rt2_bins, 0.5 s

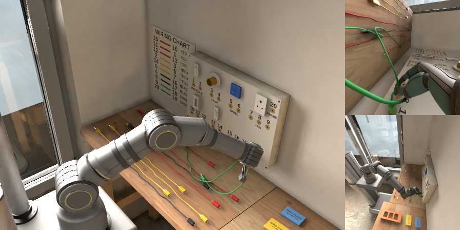R 647 -74 128, 71 3 -71, -4 100 0, 1, tips 13 30 104, 15 49 105, 6 38 53. Base. Camera -183 -690 993, 52 64 -57, 77 -63 0

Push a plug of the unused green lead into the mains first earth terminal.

0 135 128 130 129 132 126 255 128 130 127 128 126 127 128 128 128 128 128 128
